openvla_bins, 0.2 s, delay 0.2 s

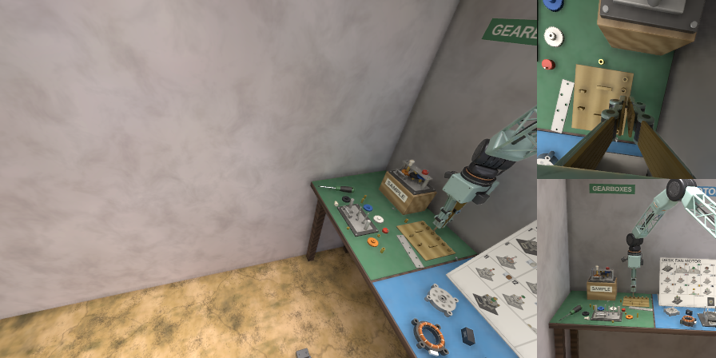R 730 183 889, 0 78 63, 97 -15 19, 4. Camera 1598, 0 -77 -63

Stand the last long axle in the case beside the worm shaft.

109 108 127 128 128 128 0
